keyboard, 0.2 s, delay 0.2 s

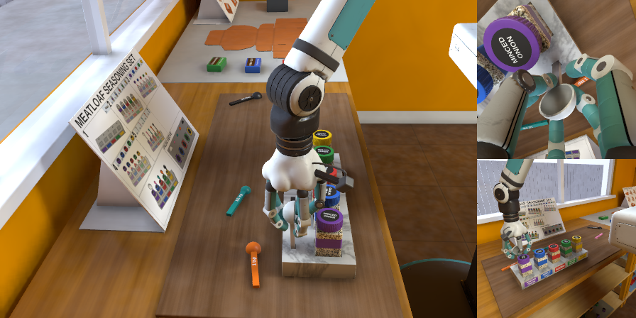R 74 547 666, 0 100 0, -100 0 10, 17, tips 0 -12 147, 29 -9 147, 11 16 148, -11 15 149, -29 -10 146. Base. Camera 660, -2 53 85, 100 4 0

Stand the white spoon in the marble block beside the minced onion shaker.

> x8 middle -2 -2 -1 ring 2 -2 -1
